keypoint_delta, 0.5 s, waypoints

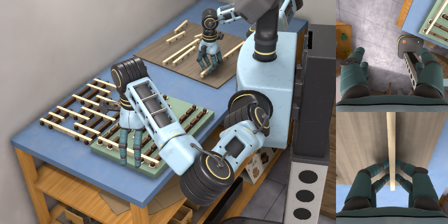R 112 1077 1730, -1 100 0, 78 1 -62, 6, tips 19 -11 130, 19 12 131, -19 12 131, -19 -10 131. L -125 825 962, 0 100 0, 24 0 97, 112, tips 19 65 131, 19 -65 131, -19 -65 131, -19 65 131. Base. Camera 1911, -3 60 80, 100 6 0

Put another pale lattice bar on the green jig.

R467457451503500491498500506t500511495i500481491m500482492r500518491 L500500500i500500500m500500500r500500500 B500500500
